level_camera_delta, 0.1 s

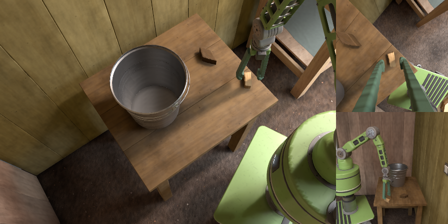R 287 1185 666, 0 100 0, 100 0 -5, 62. Camera 1997, -5 92 39, 100 5 0

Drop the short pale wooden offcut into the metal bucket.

R500505500500500500500
